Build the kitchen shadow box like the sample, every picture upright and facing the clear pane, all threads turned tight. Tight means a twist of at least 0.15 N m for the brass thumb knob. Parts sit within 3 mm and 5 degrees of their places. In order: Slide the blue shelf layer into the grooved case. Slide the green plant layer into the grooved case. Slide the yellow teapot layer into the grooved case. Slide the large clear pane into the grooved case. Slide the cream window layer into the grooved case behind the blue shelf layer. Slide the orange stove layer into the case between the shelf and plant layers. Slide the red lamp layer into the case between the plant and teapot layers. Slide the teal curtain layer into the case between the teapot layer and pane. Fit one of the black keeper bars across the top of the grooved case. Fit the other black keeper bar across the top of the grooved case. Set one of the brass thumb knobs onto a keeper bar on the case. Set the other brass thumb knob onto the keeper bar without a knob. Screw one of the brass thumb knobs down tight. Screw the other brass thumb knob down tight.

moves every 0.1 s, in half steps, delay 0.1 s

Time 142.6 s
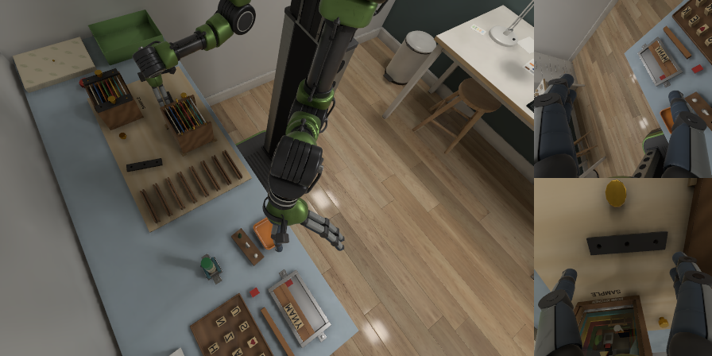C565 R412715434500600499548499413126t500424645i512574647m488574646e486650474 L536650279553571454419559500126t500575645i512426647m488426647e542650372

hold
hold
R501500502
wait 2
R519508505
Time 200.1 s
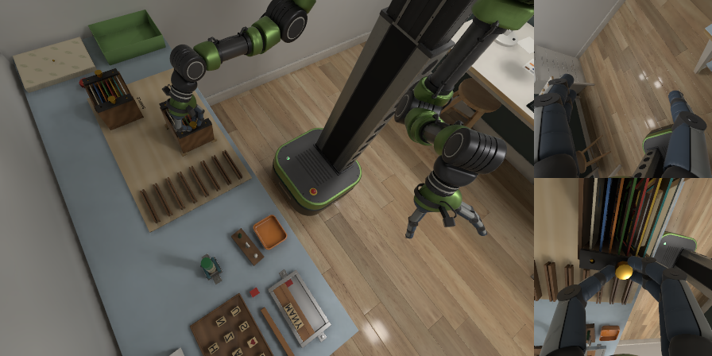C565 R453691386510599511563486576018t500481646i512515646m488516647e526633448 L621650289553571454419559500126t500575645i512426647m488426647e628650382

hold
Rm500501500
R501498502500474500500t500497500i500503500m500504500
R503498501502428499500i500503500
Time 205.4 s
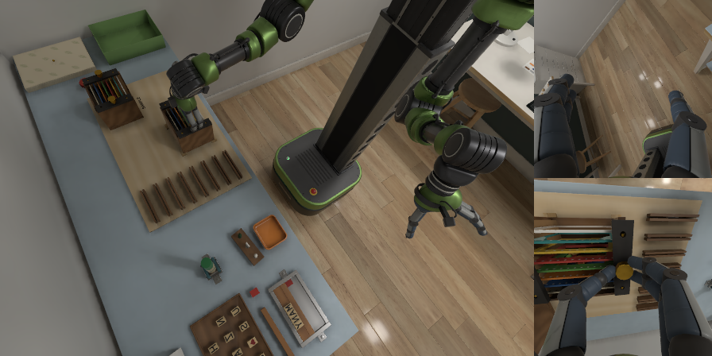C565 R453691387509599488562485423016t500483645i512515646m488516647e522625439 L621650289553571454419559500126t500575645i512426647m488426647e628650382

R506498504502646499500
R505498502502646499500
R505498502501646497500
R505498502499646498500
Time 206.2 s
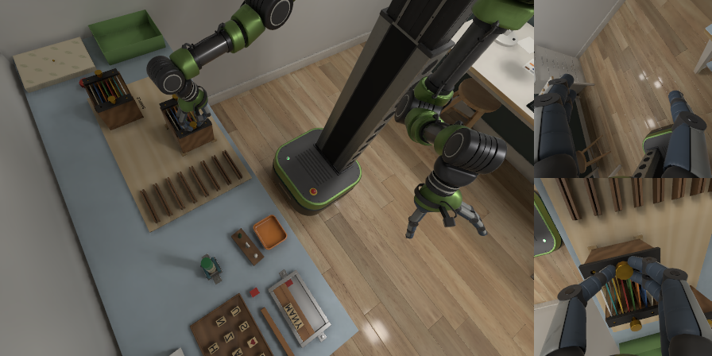C565 R453691387486599495408485465016t500483645i512515646m488516647e511614435 L621650289553571454419559500126t500575645i512426647m488426647e628650382

R502498499497646499500
R500498500497646499500
R499498498497646499500
R497498499498646501500
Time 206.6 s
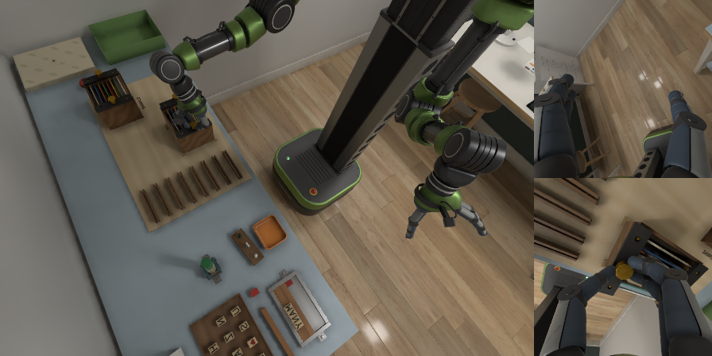C565 R453691386488599508414486549016t500483645i512515646m488516647e514620441 L621650289553571454419559500126t500575645i512426647m488426647e628650382

R498498501498648501500
R498498501498648501500
R496498502498646501500
R497498503499646503500
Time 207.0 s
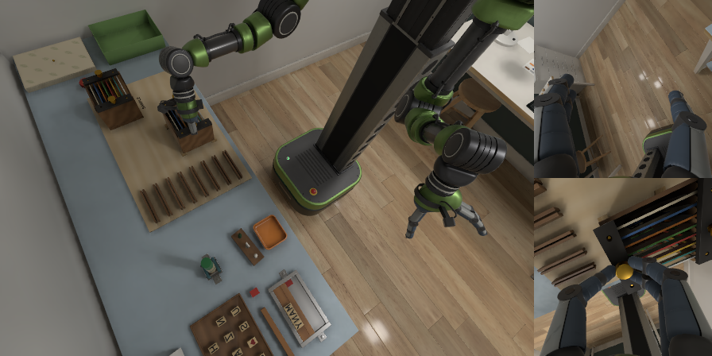C565 R453691386499599515484485598016t500483645i512515646m488515647e520628446 L621650289553571454419559500126t500575645i512426647m488426647e628650382

R498498505499646503500
R498498505500620504500t500505498i500497499m500495498
R499498503498572505500t500501500i500500501m500501500
Rt500499500i500502500m500502500
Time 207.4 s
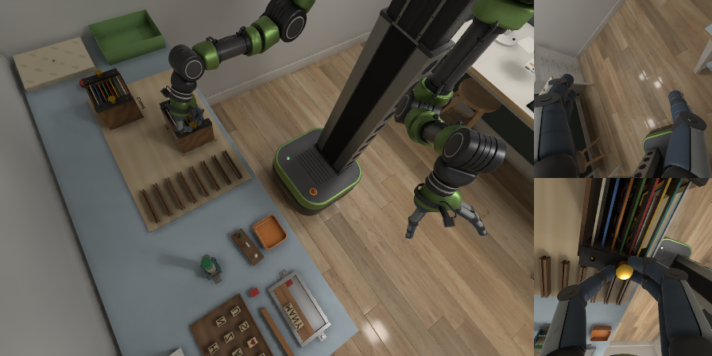C565 R453691386510599511559485579016t500482645i512515646m488515647e526632448 L621650289553571454419559500126t500575645i512426647m488426647e628650382

Rt500499500i500502500m500502500
hold
hold
R501498502502474499500t500497500i500503500m500504500
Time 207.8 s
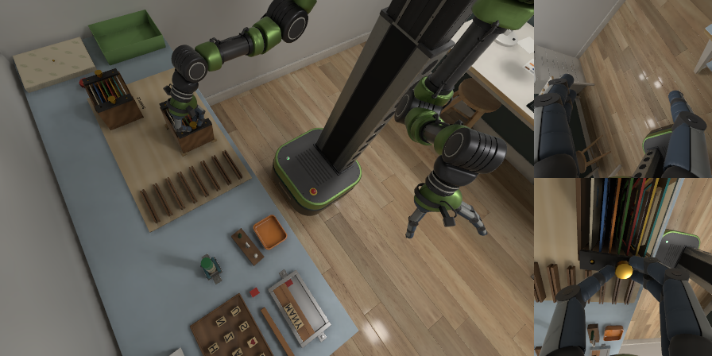C565 R453691386509599510565487575020t500480645i512517646m488517647e527633448 L621650289553571454419559500126t500575645i512426647m488426647e628650382

R503498501502426499500t500496500
R503496501500386500500m500503500
R504496500498364501500t500499500i500502500m500503500
R504496500497356499500
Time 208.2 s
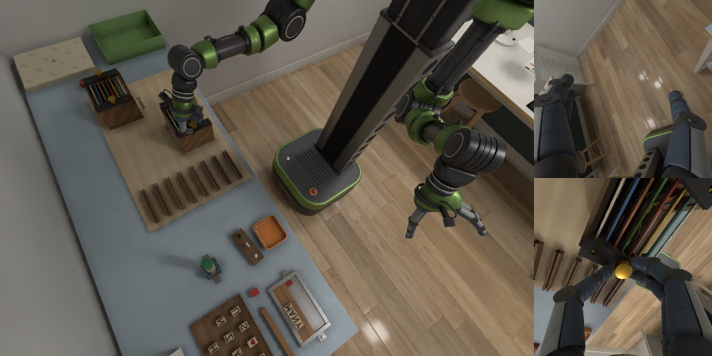C565 R453691386504599514525485596027t500477645i512520646m488521647e525632448 L621650289553571454419559500126t500575645i512426647m488426647e628650382

R504498500497354499500i500502500m500501500
R503498503497354499500
R503498503497354499500
R503496503500354500500
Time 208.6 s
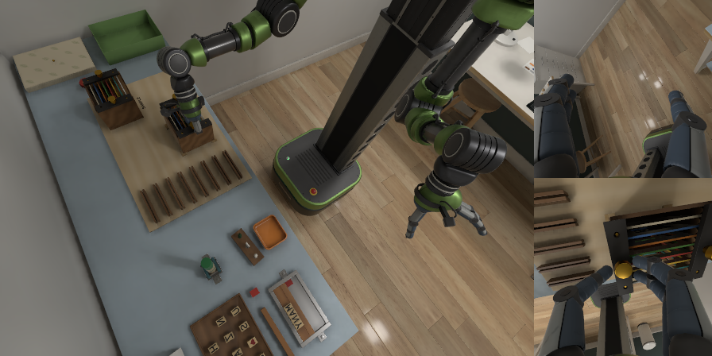C565 R453691386492599512441486580028t500477645i512522646m488522647e519627445 L621650289553571454419559500126t500575645i512426647m488426647e628650382

R504496505500354500500
R504496505499354498500
R503498507499356498500
R502498506499356498500
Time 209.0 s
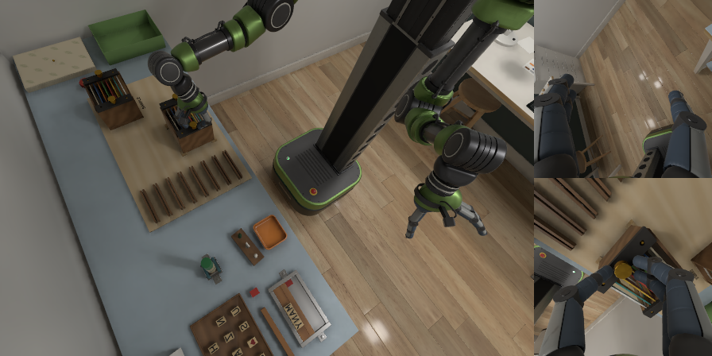C565 R453691387485599500401485505028t500477645i512522646m488522647e513618440 L621650289553571454419559500126t500575645i512426647m488426647e628650382

R502498506500354500500
R502496506502354499500
R501496506502354499500
R501498506502354499500
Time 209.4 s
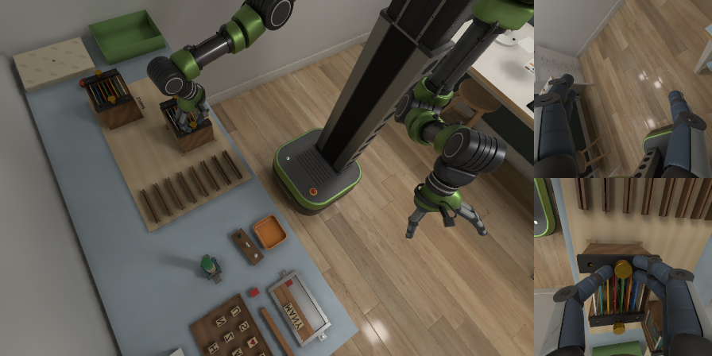C565 R453691387490599489434485427028t500477645i512522646m488522647e512614435 L621650289553571454419559500126t500575645i512426647m488426647e628650382

R500498504500354500500
R500498504501354502500
R499498503501354502500
R497498503501354502500
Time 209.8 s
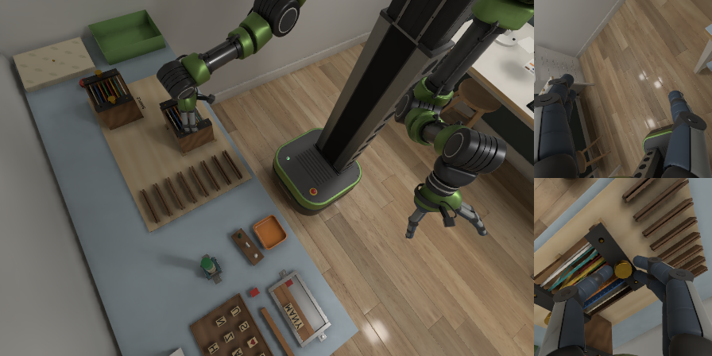C565 R453691387503599485515485402028t500477645i512522646m488522647e517619435 L621650289553571454419559500126t500575645i512426647m488426647e628650382

R498498501501354502500
R498500501501356502500
R500498500501356502500
R500498500501356502500
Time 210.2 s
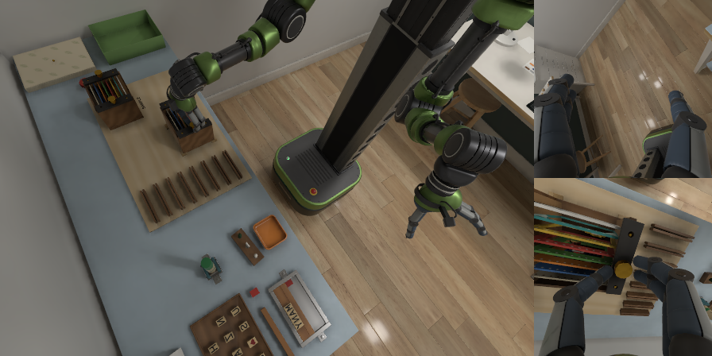C565 R452691387513599492585485450028t500477645i512522646m488522647e523627440 L621650289553571454419559500126t500575645i512426647m488426647e628650382

R503500501499354503500
R501502502499382503500
R499500503499428503500
hold
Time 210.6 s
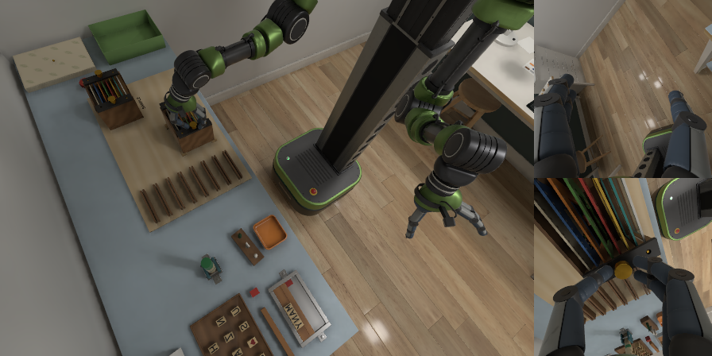C565 R453691386514599504595485526028t500477645i512522646m488522647e527632445 L621650289553571454419559500126t500575645i512426647m488426647e628650382

R501500502498492501500
hold
hold
Rt500505500i500496500m500494499
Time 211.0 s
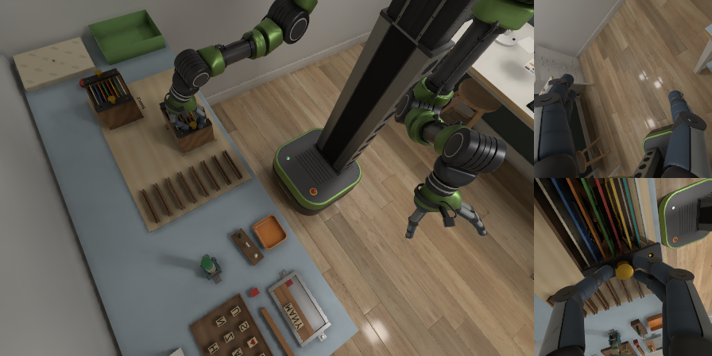C565 R452692386513599504593486533028t500477645i512522646m488522647e528633446 L621650289553571454419559500126t500575645i512426647m488426647e628650382

hold
Rt500505500i500496500m500494500
Rt500502500i500496500m500495500
Rt500499500i500496500m500495500
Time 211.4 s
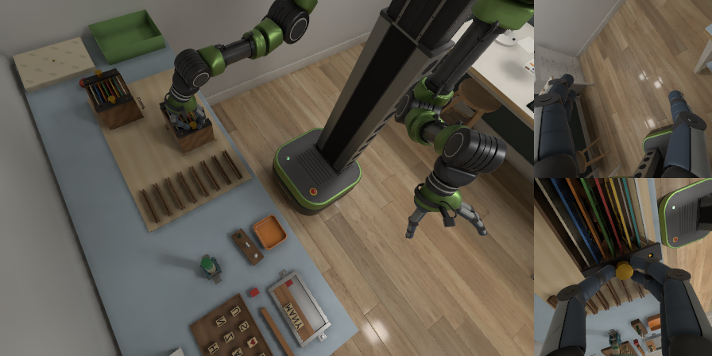C565 R452691386513599504593486533020t500481646i512518646m488517647e528633446 L621650289553571454419559500126t500575645i512426647m488426647e628650382

Rt500499500i500496501m500501500
Rt500502499i500501500m500498499
Rt500507498i500498499m500496498
Rt500510497i500496498m500493498
Ri500495498
R502498504500526500500t500507498i500495498m500493498
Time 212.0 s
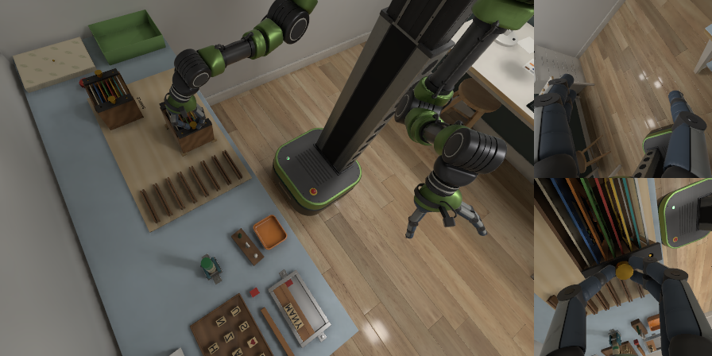C565 R452692386513599504593486533017t500482645i512516646m488516647e527633446 L621650289553571454419559500126t500575645i512426647m488426647e628650382

R501498506500574500500
R501498506500616500500
R501498506500638500500t500508497
R502498506500644500500
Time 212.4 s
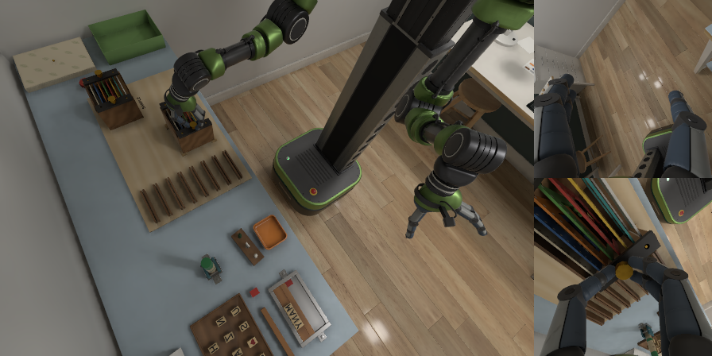C565 R452692387515599499599485498017t500482645i512516646m488516647e527631444 L621650289553571454419559500126t500575645i512426647m488426647e628650382

R502498506502646499500t500509497i500494498m500492497
R504498505502646499500t500510497m500491497
R504496505502644499500i500493498
R504496505502644499500t500510496
